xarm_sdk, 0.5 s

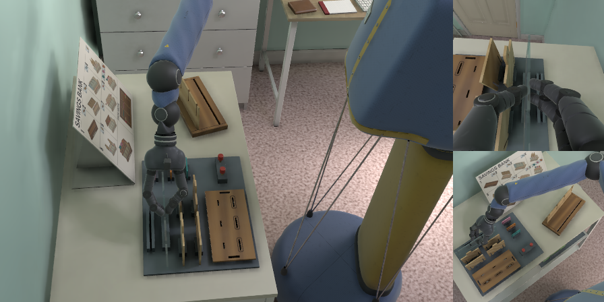R 657 386 911, -7 57 -82, 98 18 4, 0, tips 0 -12 176, 15 9 177, -15 9 177. Camera 466 1281 2110, 3 -69 -73, -99 -10 6
arm.set_servo_cartesian([657.0, 386.4, 911.3, 177.0, -35.1, 102.0])
arm.set_gripper_position(0)
arm.move_thumb(0.0, -11.5, 175.6)
arm.move_index(15.2, 9.4, 177.3)
arm.move_middle(-15.2, 9.4, 177.5)

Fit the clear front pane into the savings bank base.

arm.set_servo_cartesian([658.8, 377.5, 946.1, 176.7, -35.3, 102.4])
arm.move_thumb(0.0, 16.2, 159.5)
arm.move_index(15.2, -13.0, 165.9)
arm.move_middle(-15.2, -13.3, 165.7)
